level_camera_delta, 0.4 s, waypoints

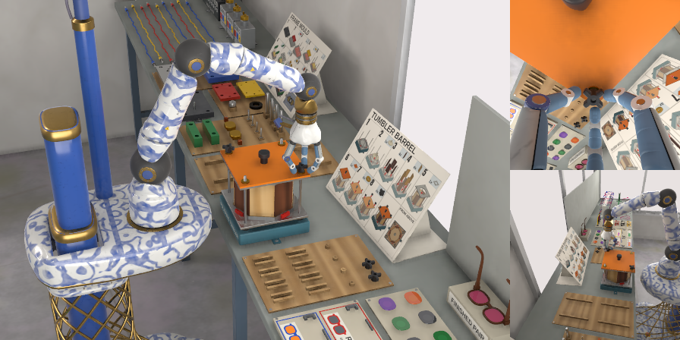R 142 1129 1829, 0 100 0, 90 0 44, 33, tips 0 -32 147, 19 11 146, -17 10 147. Base. Camera 1349, 0 53 85, 100 0 0

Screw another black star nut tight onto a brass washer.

R498500497500527500490t500500500i494496500m508495500 B500500500
